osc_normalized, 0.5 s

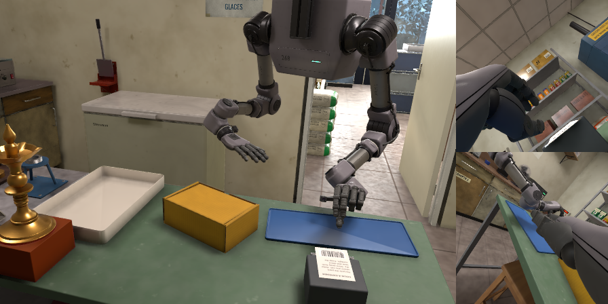R 221 -103 72, 4 39 -92, 9 91 39, 30, tips 55 104 74, 30 143 97, 5 154 102, -20 144 97, -44 122 85. L 399 356 126, 85 38 -36, -37 -4 -93, 24, tips 15 -28 125, 22 -66 125, 5 -66 126, -11 -40 66, -27 -37 59. Base. Camera 1206 712 607, -69 -64 -35, -69 73 3

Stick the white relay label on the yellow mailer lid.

[0.000, 0.000, 0.000, 0.000, 0.000, 0.000, 0.38, 0.000, 0.000, 0.000, 0.000, 0.000, 0.000, 0.000, 0.000, 0.000, 0.000, 0.000, 0.000, 0.000, 0.000, 0.000, 0.106, -0.084, 0.206, -0.235, 0.134, 0.349, 0.50, 0.000, 0.000, 0.000, 0.000, 0.000, 0.000, 0.000, 0.000, 0.000, 0.000, 0.000, 0.000, 0.000, 0.000, 0.000, 0.000, 0.000, 0.000]
